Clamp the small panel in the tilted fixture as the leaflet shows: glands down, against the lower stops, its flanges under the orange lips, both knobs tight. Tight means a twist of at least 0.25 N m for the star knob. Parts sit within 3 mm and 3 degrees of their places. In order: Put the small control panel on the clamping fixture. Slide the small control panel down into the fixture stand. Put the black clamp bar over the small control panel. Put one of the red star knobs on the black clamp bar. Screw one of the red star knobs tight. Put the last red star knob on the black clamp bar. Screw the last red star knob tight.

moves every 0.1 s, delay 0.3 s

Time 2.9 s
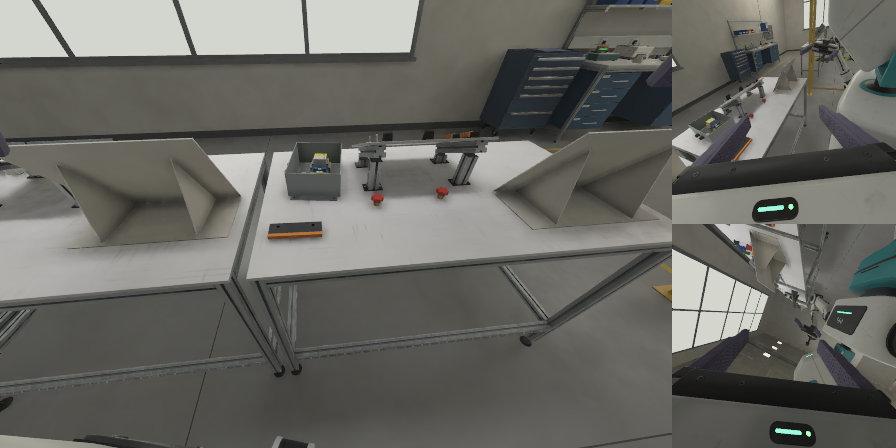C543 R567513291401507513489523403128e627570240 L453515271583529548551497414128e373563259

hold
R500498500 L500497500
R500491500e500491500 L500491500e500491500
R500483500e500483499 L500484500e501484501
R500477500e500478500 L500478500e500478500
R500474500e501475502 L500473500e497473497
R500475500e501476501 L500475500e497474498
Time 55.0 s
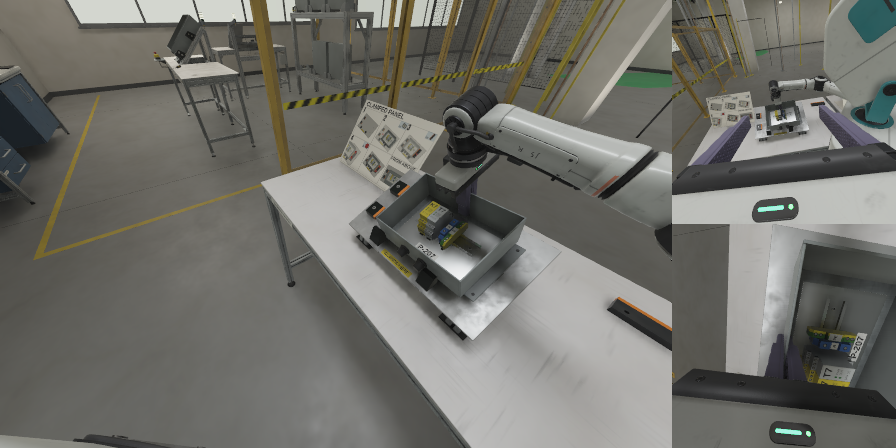C543 R580591359540590516426542448003e594537286 L453492271583529548551497414128e365540246

R491488507499500504500
R491492508
R493492507499499505500
R497497504500499505500
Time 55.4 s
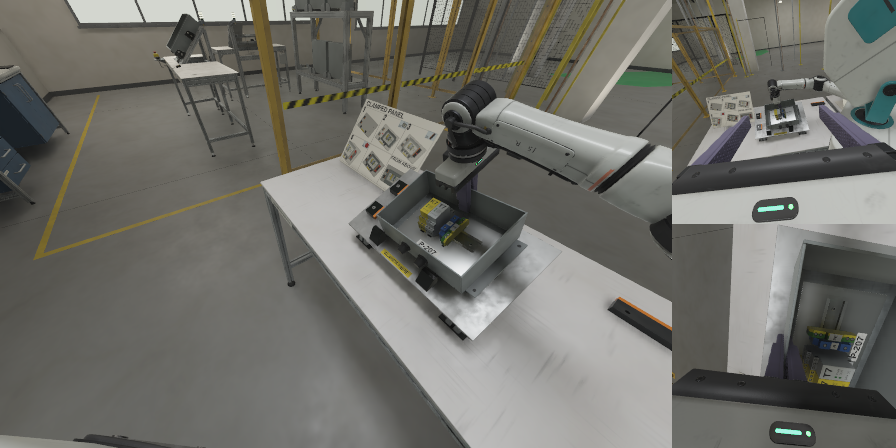C543 R580589361541590516427543447003e592535286 L453492271583529548551497414128e364540245

R499501501502499505500
R502506500502498504500
R502506499500498505500
R500504498499499505500
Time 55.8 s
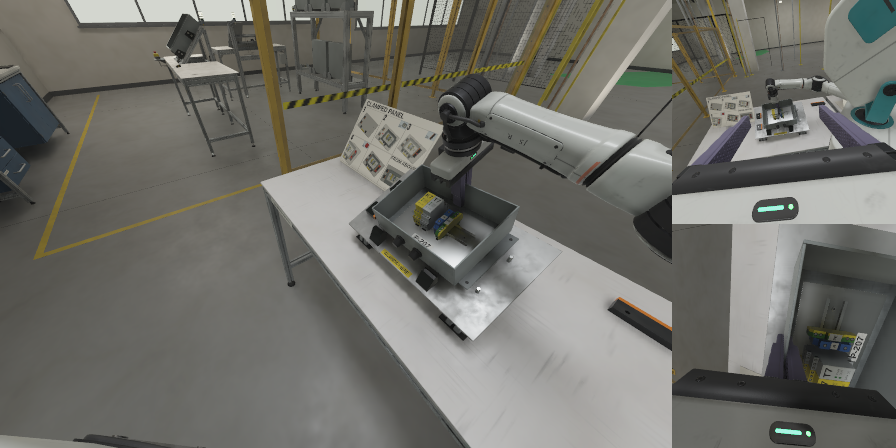C543 R578588365539590518426542447003e589535287 L453492271583529548551497414128e365540245

R498502497499500504500
R495502497
R493501498
R492501501
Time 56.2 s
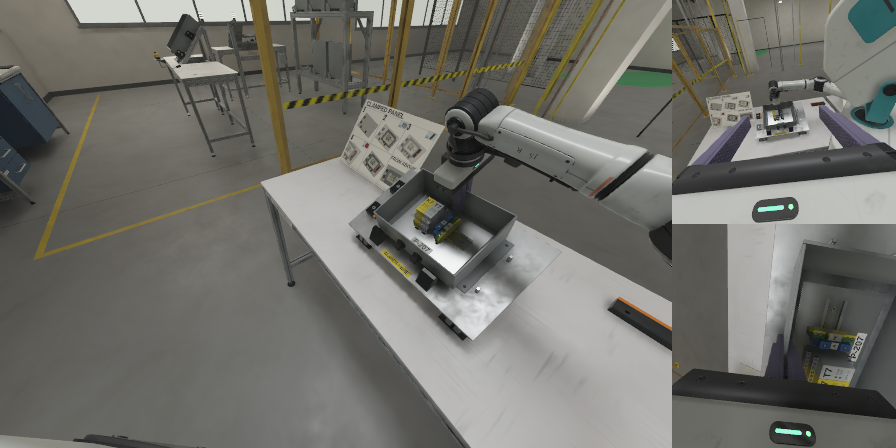C543 R579592366535591523426542448003e594538285 L453492271583529548551497414128e364540245

R493500504
R492500506498500503500
R492500506
R493500505
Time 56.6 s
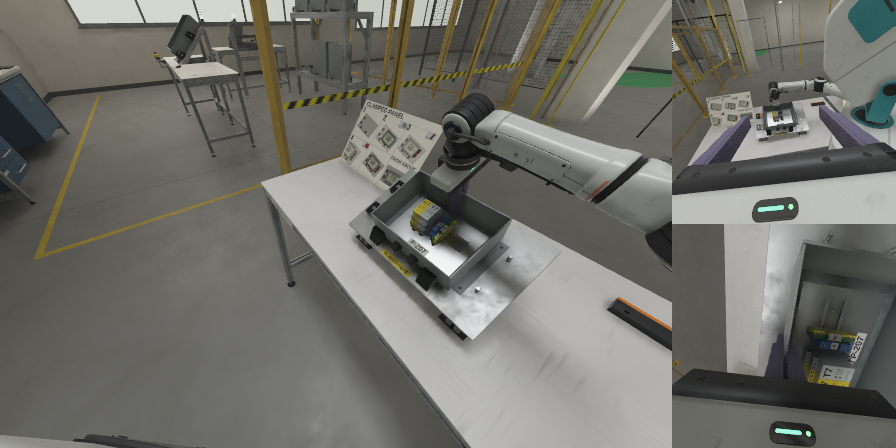C543 R577594366535591524426542448003e593538286 L453492271583529548551497414128e365540246

R494500504
hold
hold
hold
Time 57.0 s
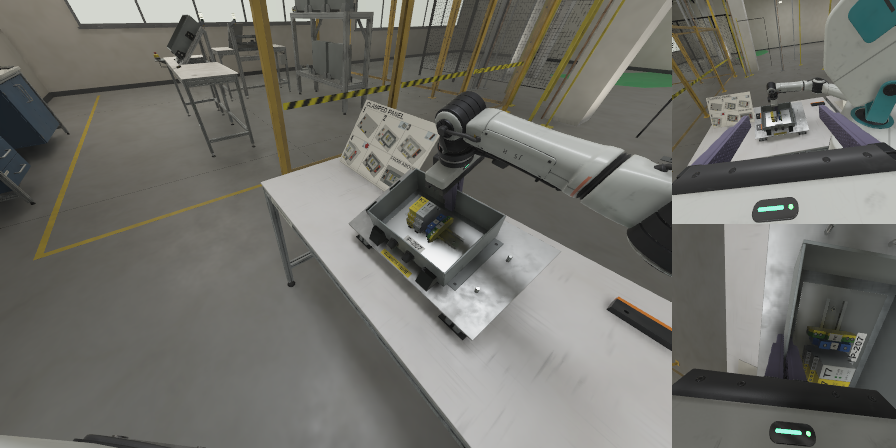C543 R576594368535591524426542448003e590538288 L453492271583529548551497414128e365540246

R497497501
R500500500500500500527
R500499500
R500499500
